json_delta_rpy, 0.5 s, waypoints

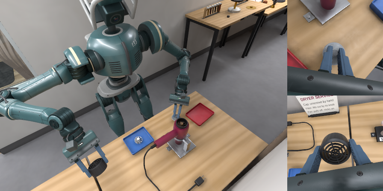R 472 -340 238, 64 10 -76, 14 -99 -2, 59. L 374 143 41, 37 -50 -79, -80 -60 0, 12. Base. Camera 765 -289 812, -60 35 -72, 56 82 -7

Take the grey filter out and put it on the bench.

{"right": {"position": {"x": 0.3, "y": 0.0, "z": 0.0}, "grip": 0.44}, "left": {"position": {"x": 0.0, "y": -0.2, "z": -17.3}, "rotation": {"roll": -0.1, "pitch": 0.1, "yaw": -0.1}, "grip": 0.00}, "base": {"forward": -0.1, "left": 0.1, "turn_left": 0.0}}
